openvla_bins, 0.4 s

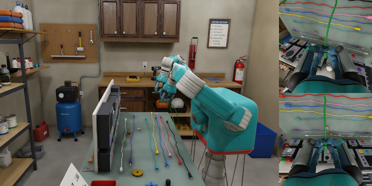R 135 -8 1451, -28 94 22, -64 -1 -77, 9, tips 0 -8 123, 8 0 122, 0 15 123, -14 0 123. L 153 45 1247, -28 80 53, 70 55 -45, 8, tips 0 6 121, 9 0 122, 0 -15 123, -14 0 123. Base. Camera 626, 2 -97 -24

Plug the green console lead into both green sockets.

129 107 123 128 128 128 0 128 128 128 128 128 128 128 128 128 128 128 128 128 108 123 128 128 128 0 128 128 128 128 128 128 128 128 128 128 128 128 128 128 128
